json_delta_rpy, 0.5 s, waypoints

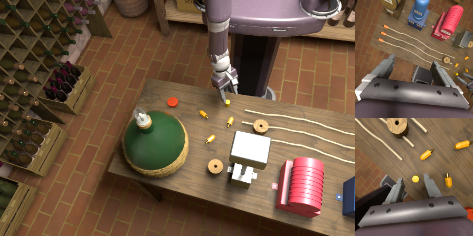R 290 -77 86, 20 24 -95, 77 -64 0, 52. L 307 395 408, 36 6 -93, 17 -99 0, 94. Base. Camera 896 -21 1037, -43 -23 -88, -24 96 -13

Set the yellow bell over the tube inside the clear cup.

{"right": {"position": {"x": 3.7, "y": 0.5, "z": -16.7}, "rotation": {"roll": 0.0, "pitch": -0.2, "yaw": 0.0}, "grip": 0.52}, "left": {"position": {"x": -0.2, "y": -0.1, "z": 0.0}}, "base": {"forward": 0.1, "left": 0.0, "turn_left": 0.0}}
